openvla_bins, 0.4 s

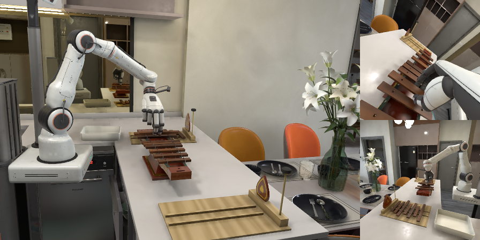R -123 56 1548, -4 98 21, 29 22 -93, 19, tips 22 46 176, 34 87 178, 8 87 178, -15 61 79, -31 60 72. Base. Camera 589, 5 -97 -24

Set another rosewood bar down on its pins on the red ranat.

128 130 128 131 126 128 8 128 128 128 128 128 128 128 128 128 128 128 128 128 128 128 128 128 128
